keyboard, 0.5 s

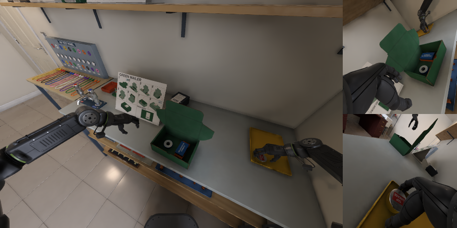R 518 629 281, -5 100 2, -90 -5 43, 70, tips 13 -2 104, 20 81 106, 5 81 106, -8 34 56, -18 33 50. L -201 462 354, 14 99 10, -83 17 -53, 48, tips 13 -9 104, 18 -70 105, 3 -70 105, -11 -71 102, -23 -72 92. Base. Head 0 45. Camera 654, 0 71 71, 100 0 0

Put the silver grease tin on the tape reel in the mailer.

R> f6 x13 thumb 0 11 -1 index 0 -5 0
